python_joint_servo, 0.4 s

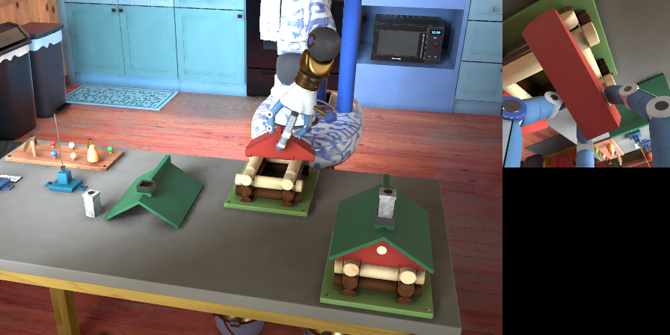R joints -2 14 17 111 -27 64 88, 452 29 169, 3 -35 -94, 57 -77 30, 33, tips 0 -23 145, 25 14 146, -20 10 145. Torso joints 478. Base. Camera 1688 223 710, -88 -19 -44, -21 98 0
arm.servo_j([-0.038, 0.246, 0.294, 1.933, -0.471, 1.112, 1.531])
arm.gripper.move(0.033)
arm.move_thumb(0.000, -0.023, 0.145)
arm.move_index(0.025, 0.014, 0.146)
arm.move_middle(-0.020, 0.010, 0.145)
torso.move(0.478)
base.move(0.000, 0.000, 0.000)

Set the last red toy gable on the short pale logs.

arm.servo_j([-0.011, 0.292, 0.252, 1.944, -0.481, 1.067, 1.584])
arm.gripper.move(0.019)
arm.move_thumb(0.000, -0.020, 0.144)
arm.move_index(0.015, 0.008, 0.142)
arm.move_middle(-0.014, 0.010, 0.143)
